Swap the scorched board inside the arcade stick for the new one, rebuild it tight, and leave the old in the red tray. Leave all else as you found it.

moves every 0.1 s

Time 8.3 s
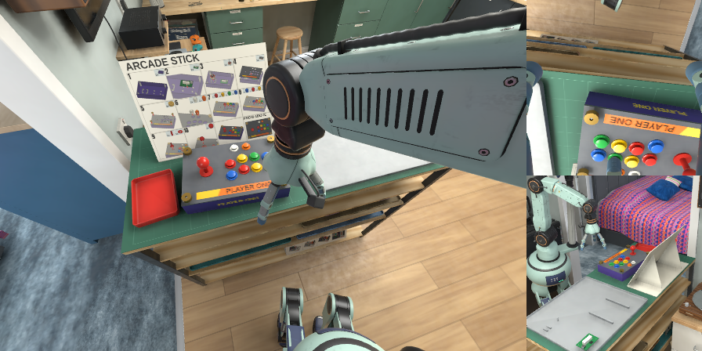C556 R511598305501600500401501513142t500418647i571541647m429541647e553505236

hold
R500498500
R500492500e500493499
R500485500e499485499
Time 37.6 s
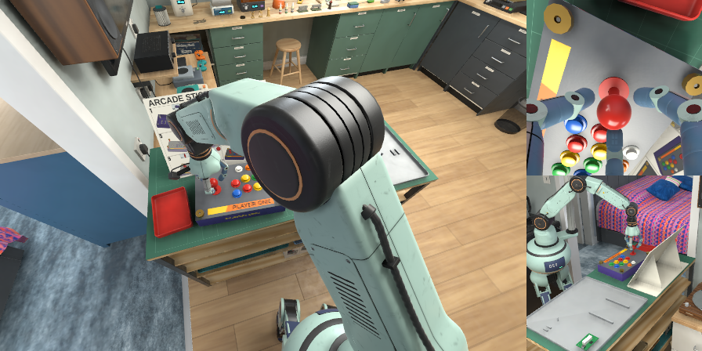C556 R457640337500600500500500600044t500470646i526515647m474515646e509536283

R500500500500560500500
R500500500500560500500
R500500500500560500500
R500500500500559500500
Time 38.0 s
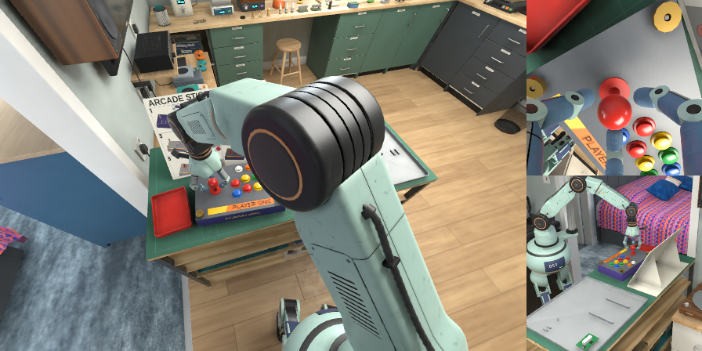C556 R457640337500600500578500562044t500470646i526515647m474515646e509536283

R500500500500560500500
R500500500500560500500t500505500i495497500m504497500
R500500500500559500500m508495500
R500500500500555500500t500505500m504498500
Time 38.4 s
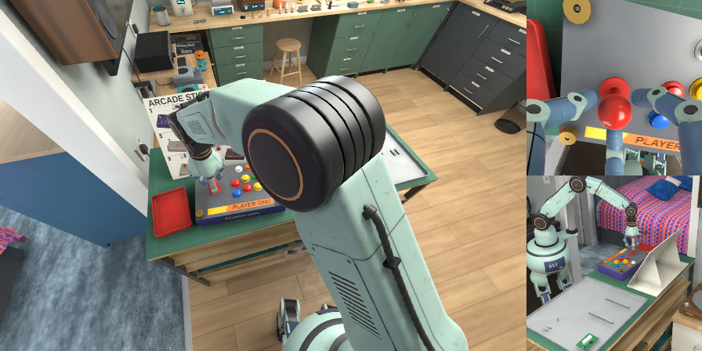C556 R457640337500600501597500478037t500473646i523513647m477513646e510536283

R500500500499535500500t500505500i495497500m504498500
Rt500505500m499500500
R500500500500502499500t500502499i496498498m504497498
Rt500504498i492496496m508495497
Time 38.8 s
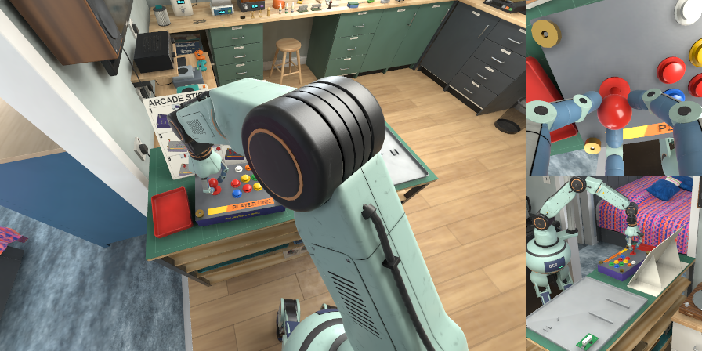C556 R457640337500600500586500449031t500477647i520511647m479512647e509536283

Rt500507497i489494495m512493495
R500500500500496501500t500507497
R500500500500475501500t500505498i492496497m507496497
R500499500500453500500
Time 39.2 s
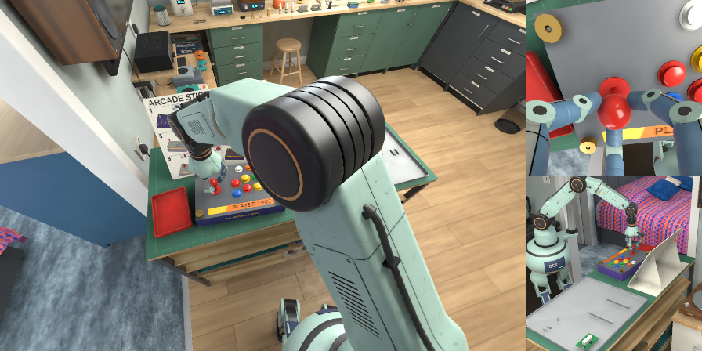C556 R457640337500600500593500463029t500477646i520511646m481511646e509536283

R500499500501442500500m508496497
R500500500501440500500t500506497i491495496m510495496
R500500500500441500500t500507497i490494495m511494495
R500499500500441500500t500508497i489493495m512494495
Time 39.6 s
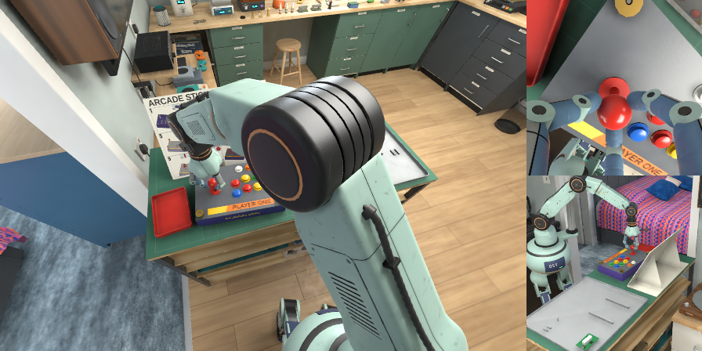C556 R457640337500600500588500547029t500477646i519511646m480511646e509536283

R500499500500440500500
R500499500500439500500m512495495
R500499500500440501500
R500499500500441501500
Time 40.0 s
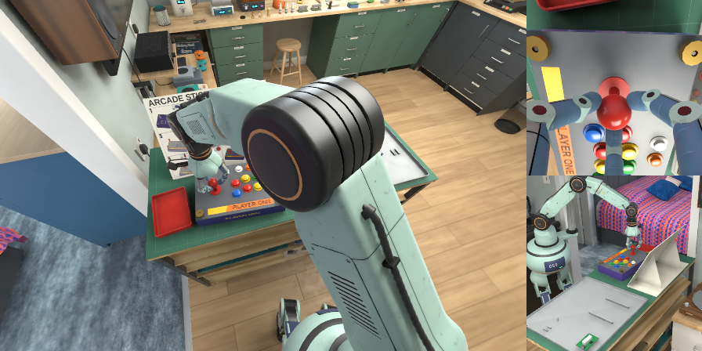C556 R457640337500600500518500598029t500478646i519511646m481511646e510536283

R500499500500440500500
R500499500500440500500
R500499500500440500500
R500499500500440500500
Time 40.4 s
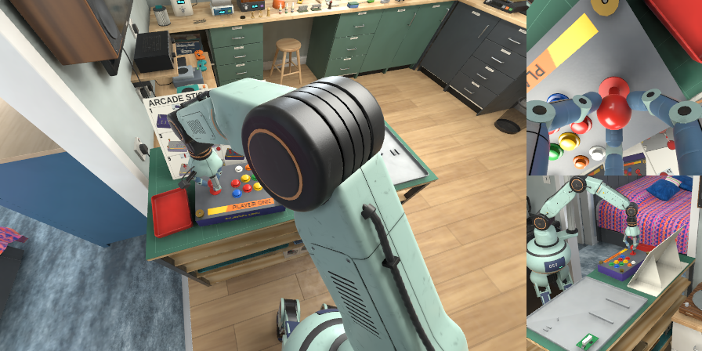C556 R457640337500600500435500576029t500478646i520511646m481511646e509536283

R500499500500440500500
R500499500500441501500
R500499500500441501500
R500499500501441500500
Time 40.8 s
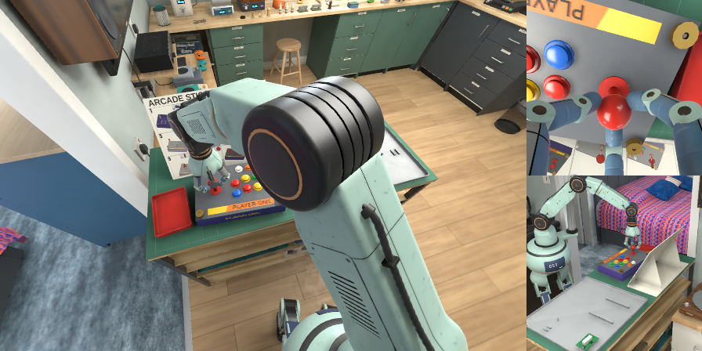C556 R457640337500600499400500496029t500478646i520511646m481511646e509536283

R500499500501440500500
R500499500500440500500
R500499500500440500500
R500499500501440500500
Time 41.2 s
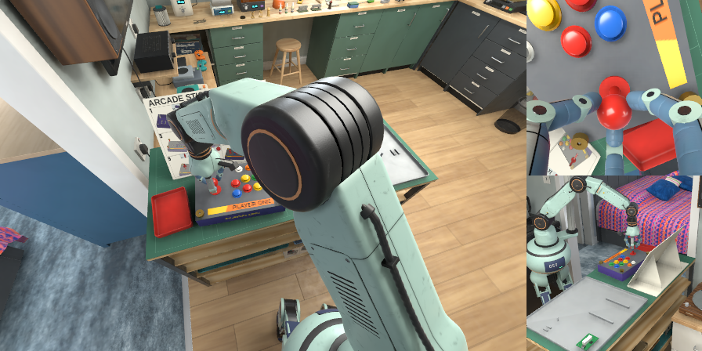C556 R457640337500600500440500420029t500478646i520511646m481511646e509536283

R500499499501440500500
R500499499500440500500
R500499500500440500500
R500499501500444500500
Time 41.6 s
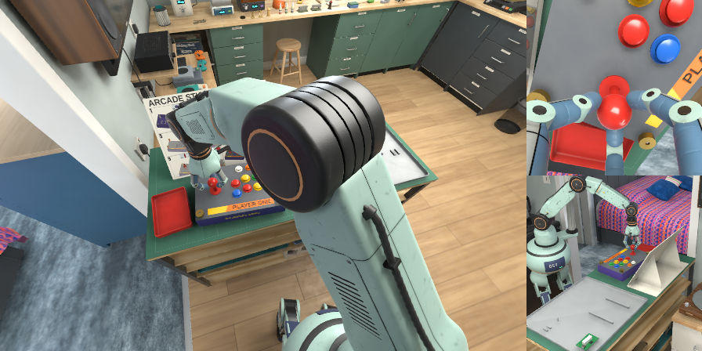C556 R457640337500600500525500403029t500478646i520510646m481512646e509536283

R500499500500465500500
hold
Rt500506498i491495496m509495496
Rt500504498i493496497m507496497
R500499500
